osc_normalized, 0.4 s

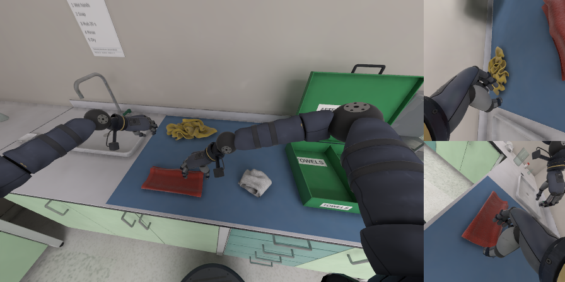R 467 24 971, 1 5 -100, 20 98 5, 70, tips 15 5 125, 21 89 125, 3 89 126, -13 90 122, -27 90 109. L 689 248 1034, 50 5 -86, -28 95 -10, 26, tips 15 -27 124, 21 -67 125, 4 -68 125, -12 -68 121, -28 -70 109. Base. Head -6 43. Camera 133 -8 1477, 73 -7 -68, -10 -100 0

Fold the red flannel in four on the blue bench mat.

[0.002, 0.000, -0.050, 0.000, 0.000, 0.000, -0.47, 0.000, 0.000, 0.000, 0.000, 0.000, 0.000, 0.000, 0.000, 0.000, 0.000, 0.000, 0.000, 0.000, 0.000, 0.000, 0.000, -0.003, 0.000, 0.010, -0.007, -0.006, 0.46, 0.000, 0.000, 0.000, 0.000, 0.000, 0.000, 0.000, 0.000, 0.000, 0.000, 0.000, 0.000, 0.000, 0.000, 0.000, 0.000, 0.000, 0.000, 0.000, 0.000]
